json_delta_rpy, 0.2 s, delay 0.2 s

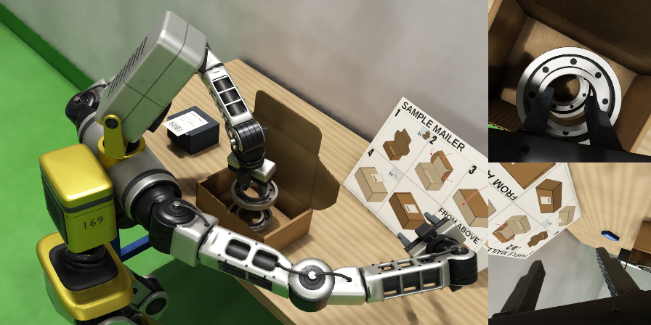R 550 -434 191, 40 81 -42, -81 10 -58, 64. L 352 -86 115, 25 11 -96, 39 -92 0, 39. Base. Camera -354 -989 1125, 46 63 -63, 84 -54 8

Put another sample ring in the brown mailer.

{"left": {"position": {"x": 0.4, "y": 0.5, "z": -23.1}, "grip": 0.39}}
